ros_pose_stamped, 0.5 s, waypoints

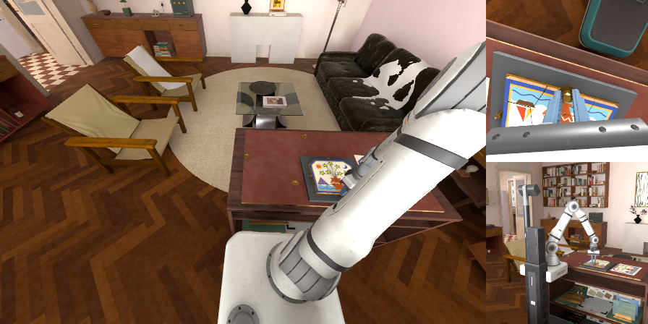R 361 -275 894, 0 0 -100, -38 93 0, 16. Base. Head 3 52. Camera -1 154 1530, 62 3 -78, 5 -100 0
pose: {position: {x: 0.3605, y: -0.2752, z: 0.8942}, orientation: {x: -0.191, y: 0.982, z: -0.001, w: 0.000}}
gripper: {position: 0.0160}
base: {forward: 0.0000, left: 0.0000, turn_left: 0.000}
head: {pan: 0.052, tilt: 0.900}

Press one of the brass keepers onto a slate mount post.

pose: {position: {x: 0.3608, y: -0.2749, z: 0.8907}, orientation: {x: -0.192, y: 0.981, z: -0.002, w: 0.000}}
gripper: {position: 0.0000}
base: {forward: -0.0001, left: 0.0000, turn_left: 0.000}
